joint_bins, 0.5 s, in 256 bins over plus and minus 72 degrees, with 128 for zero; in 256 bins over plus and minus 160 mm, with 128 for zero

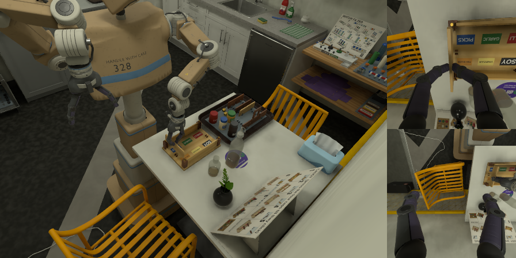R joints 157 29 -132 107 -73 52 65, 337 -280 1406, 0 0 -100, 0 100 0, 126, tips 0 -74 146, 0 74 147. L joints 89 -5 -110 80 -66 3 88, 366 24 1076, 0 -7 -100, -5 100 -7, 0, tips 0 7 145, 0 -9 146. Torso joints 748. Base. Camera 971 -417 1947, -51 47 -72, 62 78 6

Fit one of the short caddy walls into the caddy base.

128 128 128 128 128 128 128 255 128 128 128 128 128 128 127 128 127 128 129 126 128 0 128 128 128 128 128 128 128 128 128 128
